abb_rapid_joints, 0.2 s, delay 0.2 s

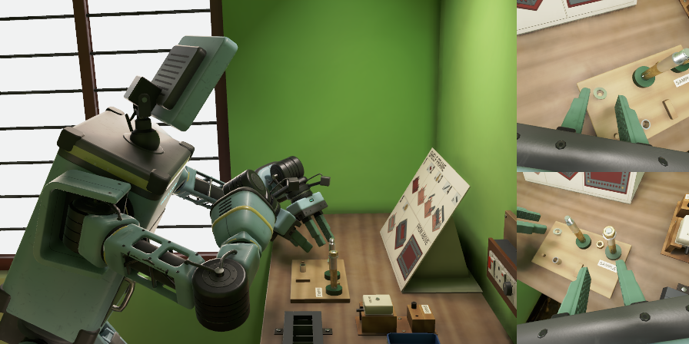R joints 102 35 -66 131 -126 85 54, 481 -51 149, 56 38 -73, 56 -83 -1, 35. L joints 74 37 -37 119 -127 90 21, 541 163 78, 47 -33 -82, -55 -83 2, 35. Torso joints 387. Base. Camera 500 -1390 662, -8 97 -25, 100 7 -4
T_ROB_R: MoveAbsJ [102.2,35.2,-65.9,130.7,-126.2,84.7,54.0], vmax, fine, tool0;
T_ROB_R: g_MoveTo 34.7;
T_ROB_L: MoveAbsJ [73.5,37.4,-36.5,119.1,-126.7,90.3,20.5], vmax, fine, tool0;
T_ROB_L: g_MoveTo 34.7;
Set_torso [386.8];
Set_base [0.0,0.0,0.0];

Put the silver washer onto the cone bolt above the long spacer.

T_ROB_L: MoveAbsJ [71.6,36.7,-38.0,117.0,-129.2,87.3,19.2], vmax, fine, tool0;
